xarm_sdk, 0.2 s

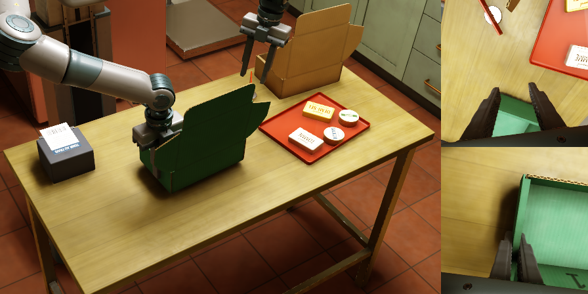R 623 -120 50, 0 1 -100, 1 100 1, 9. L 554 240 185, 0 -18 -98, 87 49 -9, 50. Base. Camera 1599 -732 1148, -58 48 -66, 60 80 6
right.set_servo_cartesian([623.4, -119.5, 49.7, 179.6, -0.1, 179.7])
right.set_gripper_position(58)
left.set_servo_cartesian([554.4, 240.1, 184.9, -174.8, 8.8, 120.2])
left.set_gripper_position(333)
base.move(0.0, 0.0, 0.0)

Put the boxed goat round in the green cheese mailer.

right.set_servo_cartesian([624.1, -119.4, 49.4, 179.4, -0.2, 179.7])
right.set_gripper_position(30)
left.set_servo_cartesian([555.2, 240.2, 184.3, -174.8, 8.8, 120.2])
base.move(-4.1, 56.4, -3.9)
